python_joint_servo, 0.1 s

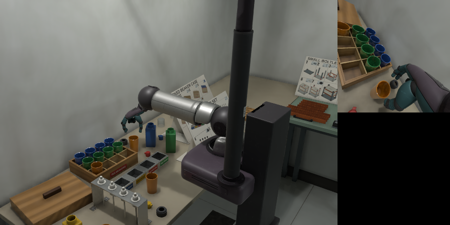R joints -5 88 -65 58 -66 -70 84, 711 -145 128, 0 0 -100, 84 55 0, 62, tips 15 8 125, 24 85 125, 6 86 125, -10 40 66, -22 39 60. Torso joints 878. Base. Camera -519 1003 1026, 59 -69 -43, -76 -65 0
arm.servo_j([-0.088, 1.541, -1.141, 1.007, -1.148, -1.225, 1.459])
arm.gripper.move(0.062)
arm.move_thumb(0.015, 0.008, 0.125)
arm.move_index(0.024, 0.085, 0.125)
arm.move_middle(0.006, 0.086, 0.125)
arm.move_ring(-0.010, 0.040, 0.066)
arm.move_little(-0.022, 0.039, 0.060)
torso.move(0.878)
base.move(0.000, 0.000, 0.000)

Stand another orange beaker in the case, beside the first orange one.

arm.servo_j([-0.099, 1.569, -1.117, 1.025, -1.124, -1.201, 1.423])
arm.gripper.move(0.065)
arm.move_thumb(0.015, 0.007, 0.125)
arm.move_index(0.024, 0.086, 0.125)
arm.move_middle(0.006, 0.087, 0.125)
arm.move_little(-0.021, 0.039, 0.059)
